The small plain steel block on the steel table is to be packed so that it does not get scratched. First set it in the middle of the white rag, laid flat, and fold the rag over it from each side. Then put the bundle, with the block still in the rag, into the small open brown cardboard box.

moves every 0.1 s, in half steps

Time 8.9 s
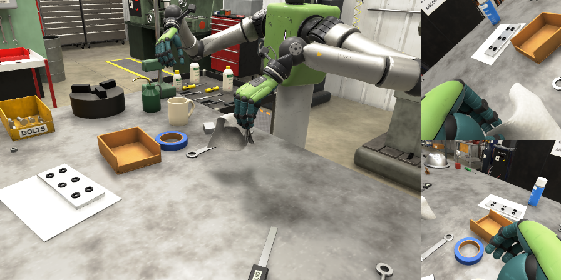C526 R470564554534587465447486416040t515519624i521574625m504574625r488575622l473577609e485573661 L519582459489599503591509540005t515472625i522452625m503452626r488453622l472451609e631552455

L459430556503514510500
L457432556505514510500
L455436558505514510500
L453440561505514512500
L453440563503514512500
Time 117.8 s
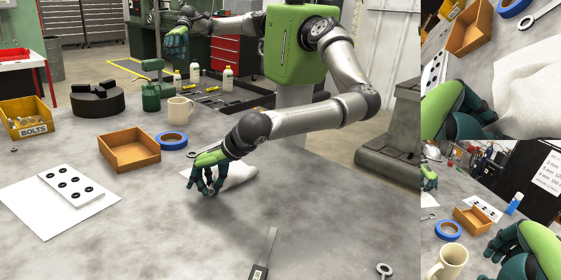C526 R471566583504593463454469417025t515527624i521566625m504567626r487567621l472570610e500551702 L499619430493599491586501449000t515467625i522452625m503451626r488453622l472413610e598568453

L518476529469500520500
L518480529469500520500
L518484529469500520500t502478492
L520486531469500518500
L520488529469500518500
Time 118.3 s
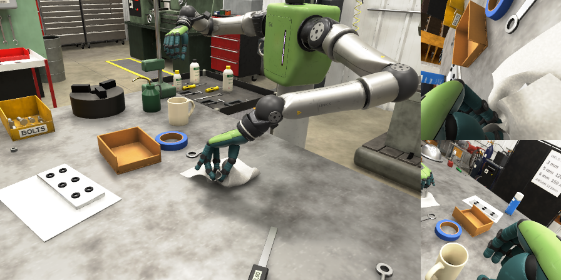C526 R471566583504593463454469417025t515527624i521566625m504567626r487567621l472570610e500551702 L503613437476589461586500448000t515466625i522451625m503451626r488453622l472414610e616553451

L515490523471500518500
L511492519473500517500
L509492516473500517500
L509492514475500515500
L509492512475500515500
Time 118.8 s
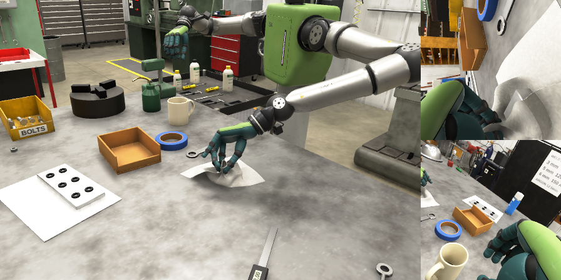C526 R471566583504593463454469417025t515527624i521566625m504567626r487567621l472570610e500551702 L506610442463571440585500448000t515466625i522451625m503451626r488453622l472414610e621542451

L509496512475500515500
L509504516477500515500
L509516522486500509500
L509522522
L507516512
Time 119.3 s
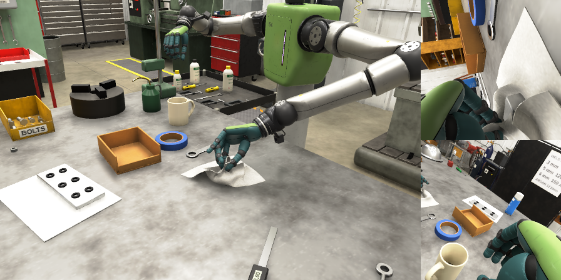C526 R471566583504593463454469417025t515527624i521566625m504567626r487567621l472570610e500551702 L508612446457557430585500448000t515466625i522451625m503451626r488453622l472414610e621542451

hold
hold
hold
Lt502481493i498507497m501505497r499498500
Lt501494497i499495501m501493500r499492501l500502500
Lt500509499i500480502m500477502r499479501l501511500
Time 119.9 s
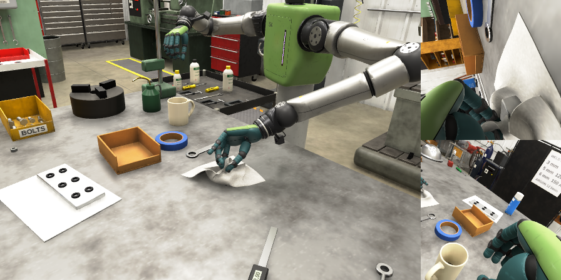C526 R471566583504593463454469417025t515527624i521566625m504567626r487567621l472570610e500551702 L508613446457557430585500448002t515464624i521447626m504446626r487449622l472416611e621542451

Lt500517500i500478501m501477500r500474501l500506500
Lt500518501i500481500m500484499r500480500l500503499
Lt500510500i500490498m500493498r500491499l500501499
Lt500503500m500497499r501496499l500500499
Ll500500499
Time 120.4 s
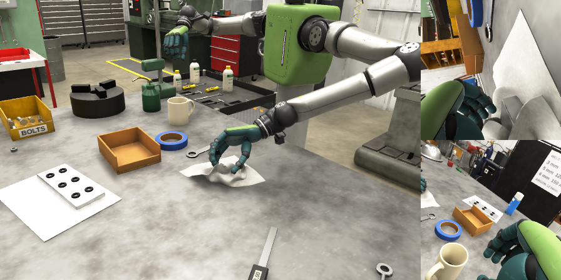C526 R471566583504593463454469417025t515527624i521566625m504567626r487567621l472570610e500551702 L508613446457557430585500448042t515482624i521425625m504425625r487425622l472422610e621542451

Li500499500
hold
hold
hold
hold
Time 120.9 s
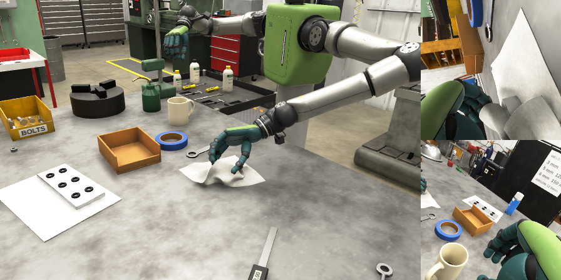C526 R471566583504593463454469417025t515527624i521566625m504567626r487567621l472570610e500551702 L508613446457557430585500448042t515482625i521424625m504425625r488424621l472422609e621542451

L504476508t500504500i500496500m500496500r500496500l500496500
L509454516500498500500
L511452517506490502500
L509462514512482503500
L505468510518476505500
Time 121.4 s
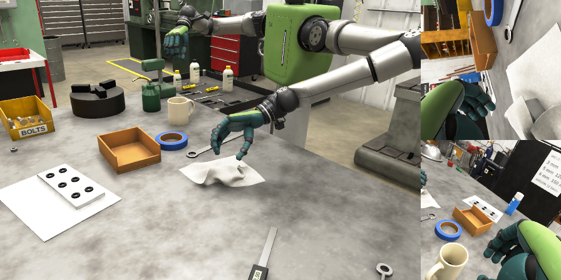C526 R471566583504593463454469417025t515527624i521566625m504567626r487567621l472570610e500551702 L511603450463561430590505456050t515486625i521421625m504421625r488420621l472418609e622534451

L503472510520472505500
L503478512520470505500
L505480512520470505500
L505482514520472505500
L503486516522472505500
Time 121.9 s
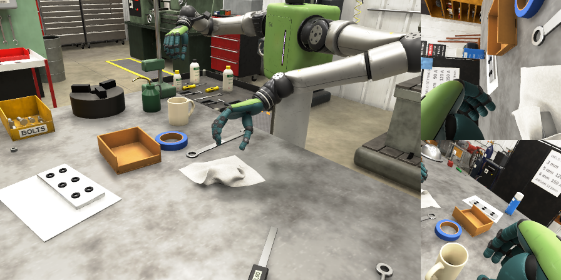C526 R471566583504593463454469417025t515527624i521566625m504567626r487567621l472570610e500551702 L512597454478573435597516484050t515486625i521421625m504421625r488420621l472418609e622536451

L503490516522470505500
L501494516520470505500
L501498518520470505500
L501502516520472503500
L501506518520472503500
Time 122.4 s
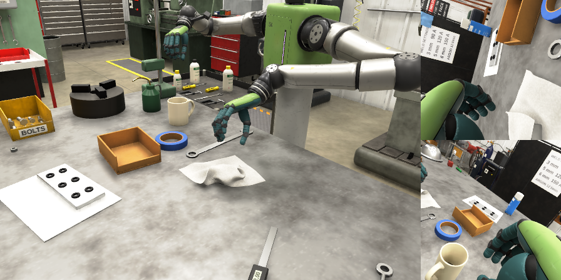C526 R471566583504593463454469417025t515527624i521566625m504567626r487567621l472570610e500551702 L513597458491584447597520515050t515486625i521421625m504421625r488420621l472418609e619548451

L499508520520470505500
L499508518520470505500e474552503
L501508518520470505500
L501508518520470505500
L501510520520472505500
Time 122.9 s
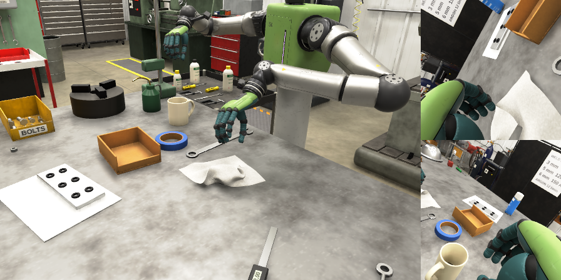C526 R471566583504593463454469417025t515527624i521566625m504567626r487567621l472570610e500551702 L514600464498593463587519545050t515486625i521421625m504421625r488420621l472418609e612563452

L501510518520472505500
L501508518520470505500
L501508518520470503500
L501508518520472503500
L501510518520472505500
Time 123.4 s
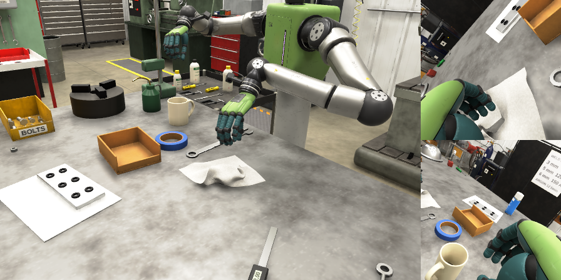C526 R471566583504593463454469417025t515527624i521566625m504567626r487567621l472570610e500551702 L514603470501598482570512570050t515486625i521421625m504421625r488420621l472418609e606573455

L501510518520470505500
L501510518522470505500
L501508518520474505500
L503506512512484501500
L500502504504494500500
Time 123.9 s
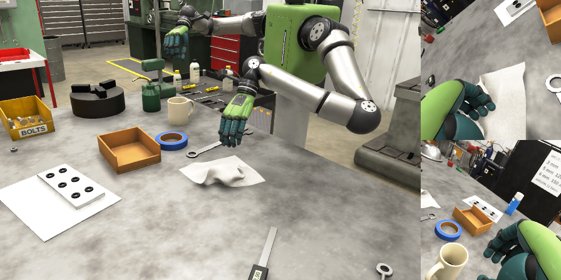C526 R471566583504593463454469417025t515527624i521566625m504567626r487567621l472570610e500551702 L514605475500600498553502585050t515486625i521421625m504421625r488420621l472418609e601581458

L500500500
hold
L500500500500498500500
L502504498500484500500
L506510498500470500500
L506512498500464500500
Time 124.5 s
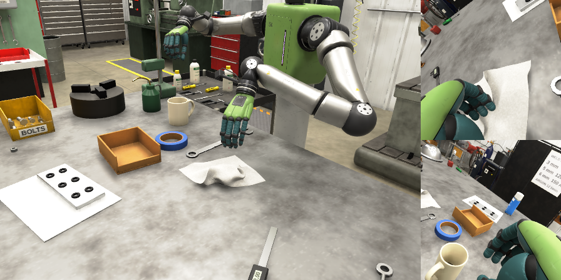C526 R471566583504593463454469417025t515527624i521566625m504567626r487567621l472570610e500551702 L515606474499600499543502590050t515486625i521421625m504421625r488420621l472418609e599584460

L506512498500464498500e470490496
L504510498500464498500e466432464
L506510496498462498500e464402454
L508510496500462500500e462406464
L508510496500462500500e463418474
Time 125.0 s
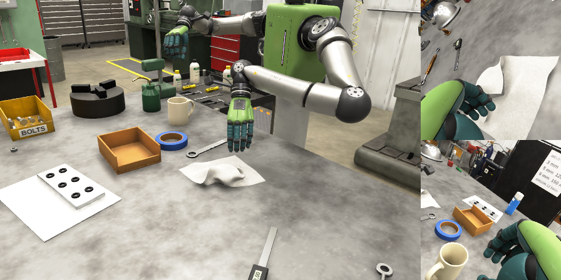C526 R471566583504593463454469417025t515527624i521566625m504567626r487567621l472570610e500551702 L517609473500600498509502600050t515486625i521421625m504421625r488420621l472418609e590569453

L508510496502462498500e463432484
L506510496502462498500e463442490
L506510496500462498500e466454496
L506514498500464500500e468466500
L504528498500474500500e478488503
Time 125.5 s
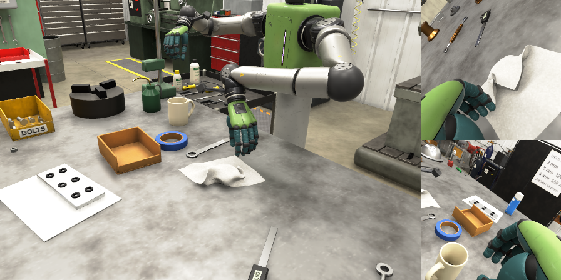C526 R471566583504593463454469417025t515527624i521566625m504567626r487567621l472570610e500551702 L519612472501600498473502596050t515486625i521421625m504421625r488420621l472418609e580554451

L504542498500484498500e488510505
L502542500500492498500
L500534500
L500518500
hold
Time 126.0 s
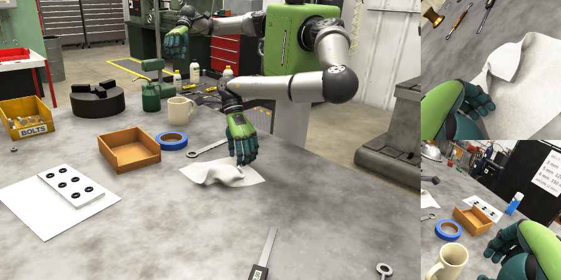C526 R471566584504593463454469417025t515527624i521566625m504567626r487567621l472570610e500551702 L519620472501600498466502594050t515486624i521421625m504421625r488420621l472418609e578557452

L502506500500500500500
hold
Lt501496500i500503500m500503500r500503500l501503500
Lt500494500i500505500m500505500r500505500l501505500
L502506498l500505500
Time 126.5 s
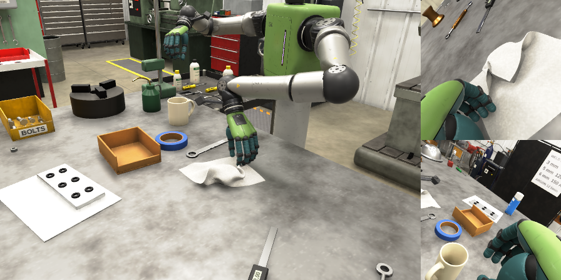C526 R471566584504593463454469417025t515527624i521566625m504567626r487567621l472570610e500551702 L519620472501600499466501594043t515483624i521424625m504424625r488424621l473422609e579557452

Lt500495500i500505500m500505500r500505500l500505500
L502506496t501496500i500504500m500505500r500505500l500505500
Lt501496500i500504500m500505500r500505500l500505500
Lt501496500i500504500m500505500r500505500l500505500
L502506498t501495500i500504500m500505500r500505500l500505500
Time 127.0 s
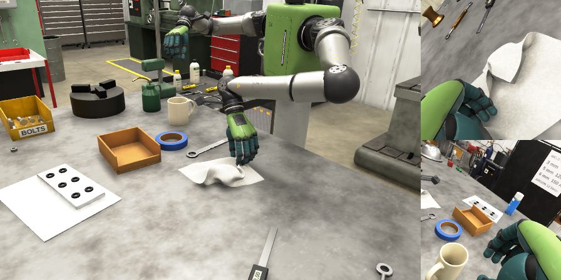C526 R471566584504593463454469417025t515527624i521566625m504567626r487567621l472570610e500551702 L519620472501600499466502594033t515479624i521430625m504431625r488431621l472430609e579557452

L502506496i500504500m500505500r500505500l500505500
Lt500495500i500504500m500505500r500505500l500505500
L502506498t500495500i500504500m500505500r500505500l500505500
L502506498t500495500i500504500m500505500r500505500l500505500
L502506496t501495500i500504500m500505500r500505500l500505500
